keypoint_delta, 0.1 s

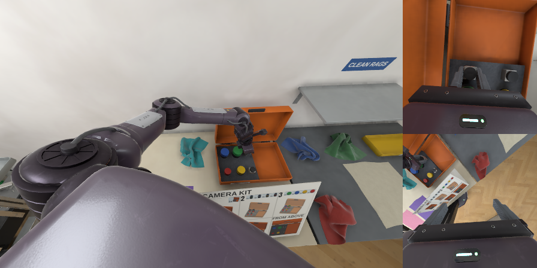R 462 197 24, 0 100 0, 85 0 -52, 110. L 260 670 361, 36 93 2, 6 0 -100, 29. Base. Head 32 54. Camera 734, 0 81 58, 100 0 0

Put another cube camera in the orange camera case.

R500500500500500500500500500 L500504499500500507501500495 B500500500 E499500
